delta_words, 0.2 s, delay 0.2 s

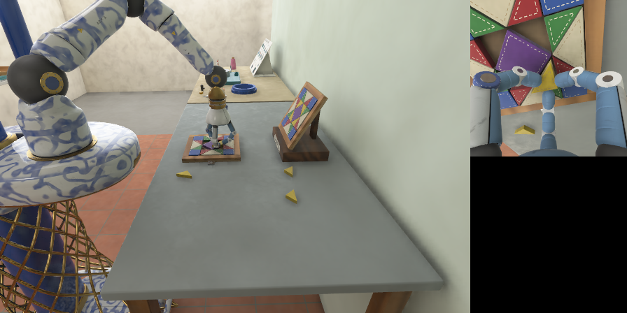R -66 436 879, 0 100 0, 73 0 -68, 20, tips 0 -19 132, 15 9 132, -15 8 132. Base. Camera 470, -1 49 87, 100 1 0

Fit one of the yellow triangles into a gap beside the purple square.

R right 1 down 10 near 1 cw 1 tipleft 1 close 15t500501499i498499499m501499499 B500500500
